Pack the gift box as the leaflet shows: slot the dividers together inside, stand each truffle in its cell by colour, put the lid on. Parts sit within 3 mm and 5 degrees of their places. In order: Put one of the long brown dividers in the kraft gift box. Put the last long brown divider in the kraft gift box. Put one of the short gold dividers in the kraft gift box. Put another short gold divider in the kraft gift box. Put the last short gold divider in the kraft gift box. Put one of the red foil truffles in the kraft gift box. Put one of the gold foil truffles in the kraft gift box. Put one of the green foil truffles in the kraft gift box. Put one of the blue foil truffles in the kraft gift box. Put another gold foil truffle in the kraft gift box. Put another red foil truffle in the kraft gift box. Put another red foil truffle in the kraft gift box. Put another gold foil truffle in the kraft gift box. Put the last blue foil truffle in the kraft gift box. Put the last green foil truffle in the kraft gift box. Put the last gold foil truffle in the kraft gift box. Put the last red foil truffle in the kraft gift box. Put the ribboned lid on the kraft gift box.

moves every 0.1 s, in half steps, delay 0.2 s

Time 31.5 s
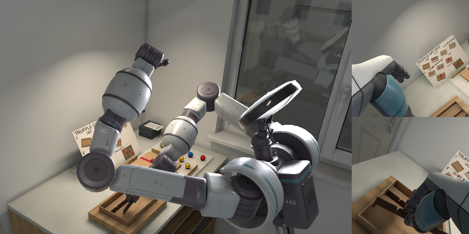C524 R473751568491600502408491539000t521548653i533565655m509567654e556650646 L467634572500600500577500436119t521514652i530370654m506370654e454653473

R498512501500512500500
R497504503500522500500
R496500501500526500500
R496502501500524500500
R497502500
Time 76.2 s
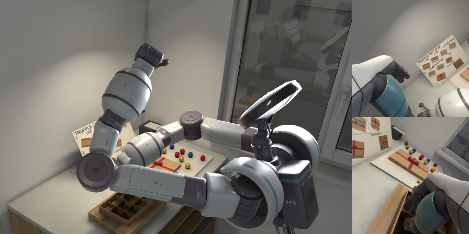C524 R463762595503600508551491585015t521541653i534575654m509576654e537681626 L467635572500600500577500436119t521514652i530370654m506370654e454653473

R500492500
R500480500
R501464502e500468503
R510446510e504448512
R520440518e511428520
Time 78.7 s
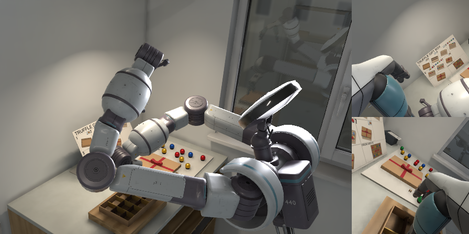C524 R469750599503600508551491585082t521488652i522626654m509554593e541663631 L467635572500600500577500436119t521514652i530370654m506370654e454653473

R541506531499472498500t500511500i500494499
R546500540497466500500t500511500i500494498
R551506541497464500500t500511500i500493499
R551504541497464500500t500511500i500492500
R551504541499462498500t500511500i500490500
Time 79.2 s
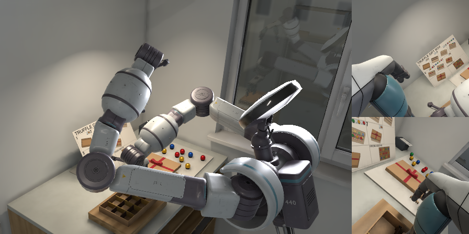C524 R478750607502600508530492595057t522506653i522612655m509554593e548654638 L467635572500600500577500436119t521514652i530370654m506370654e454653473

R550504542500462500500t500511500i500489500
R551504541498462501500t500509500i500489500
R551504541497464500500t500509500i500490500e578490560
R550504542497464500500t500508500i500489500e583496561
R551506544497464500500t500499500i500498500
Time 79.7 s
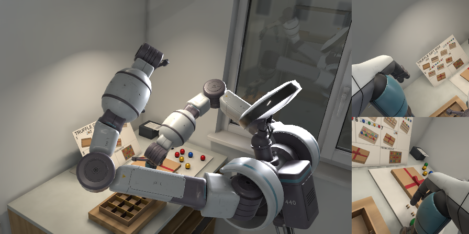C524 R492752617499600507496493600034t521522653i522597655m509554593e564648653 L467635572500600500577500436119t521514652i530370654m506370654e454653473

R550504542497462500500t500504499i500494499m500500497
R551504541500462500500t500499500i500498500m499500500
R551504541498464501500t500503500i500497500m500500501
R554506544497464500500t500502500i500497500m500500501
R555506545497464500500t500501500i500499500m500500501
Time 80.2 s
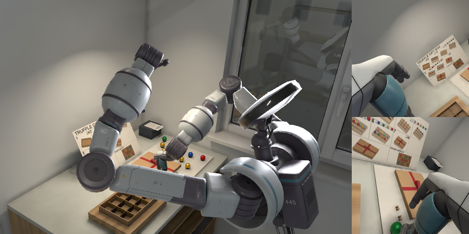C524 R505753628498600506463494593024t521527653i522589654m508554592e587645667 L467635572500600500577500436119t521514652i530370654m506370654e454653473

R558512548497468500500i500499500e633544549
R564518553498474501500t500505499i500495499m500500498e644562547
R559522550498484501500t500501500i500500501m500501500e623556534
R543518534498492501500t500503500i500498500m500500499e589546520
R522510518t500498501i500502501m500500501e553538511
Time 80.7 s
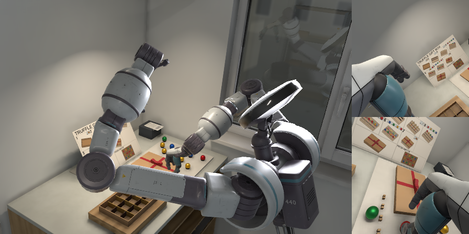C524 R520756640497600504439495579019t522530653i523585654m508554592e618651678 L467635572500600500577500436119t521514652i530370654m506370654e454653473

R506502508i500501500m500500501
hold
hold
R499504498
R495514494
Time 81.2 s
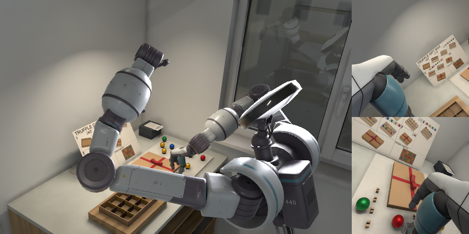C524 R524758643496600503437495578022t521529653i523587655m508554593e631658681 L467635572500600500577500436119t521514652i530370654m506370654e454653473

R491524489
R491534489502500499500
R495536494
R497534497
R500526500
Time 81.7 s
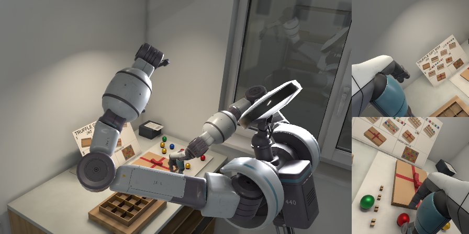C524 R523763642497600504437495578022t521529653i523587655m508554593e627661681 L467635572500600500577500436119t521514652i530370654m506370654e454653473

R501514502
R503506500
hold
hold
Rt500503500i500497500
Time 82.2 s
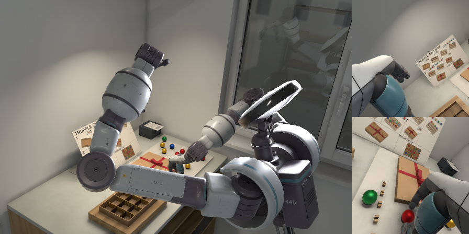C524 R523768641497600504437495578022t521529653i523587655m508554593e625664681 L467634572500600500577500436119t521514652i530370654m506370654e454653473

Rt500506500i501494500
hold
Rt500505500i501494500
Rt500504500i500497500
Rt500502499i500496499m500500499
Rt500504498i500495498m500500496
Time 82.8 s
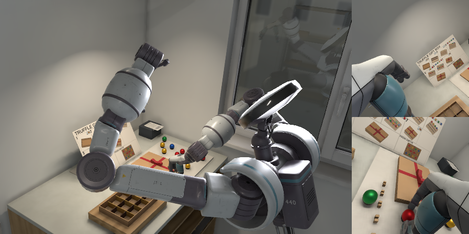C524 R523768641497600504437495578014t522534654i523582655m508554593e625664681 L467635572500600500577500436119t521514652i530370654m506370654e454653473

hold
R498496501t500507499i500494499m500500496
R498478501i501494499m500500496
R499456498m500500496e506470498
R491436489500496500500e506456498
R478426476500490500500m500500497e495456494
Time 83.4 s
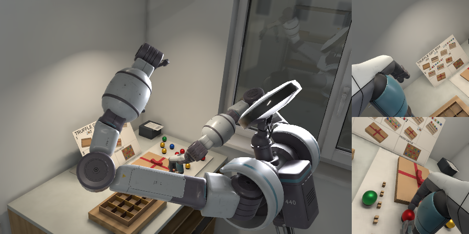C524 R523766642497600504437495578013t521534653i523581655m508555588e625664681 L467635572500600500577500436119t521514652i530370654m506370654e454653473

R455440454500480500500e466462489
R435464437500472500500e436472485
R424486425500466500500e422482484
R421490422500464500500
R421490422500464500500
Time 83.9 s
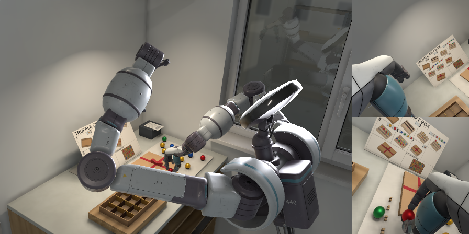C524 R515752633496600504428495569013t521535653i523581655m509555583e619654679 L468634572500600500577500436119t521514652i530370654m506370654e454653473

R423490421498466501500
R423492421498466501500e424492474
R423494421498464501500e426486470
R421494422498464501500e427490467
R421494422498464501500e427496464
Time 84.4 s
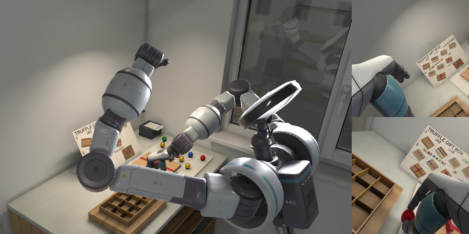C524 R494749613496600503410495543013t521535653i523581655m509555583e598651673 L467634572500600500577500436119t521514652i530370654m506370654e454653473

R423496421498464501500e428496463
R420490424497464503500e429492457
R421492422497466503500e429496454
R422492424498466501500e432492452
R423494421498466501500e430492446
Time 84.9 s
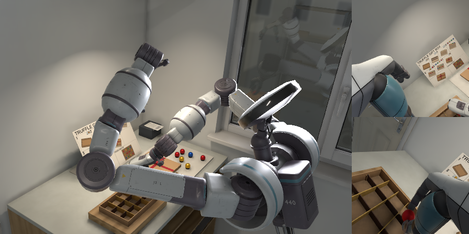C524 R473748593496600501401496512013t521535653i523581655m509555583e578648663 L467635572500600500577500436119t521514652i530370654m506370654e454653473

R422500424498468501500e430496443
R428510427498476501500e430512443
R434514438500484503500e440516448
R451518452e456520461
R468514470
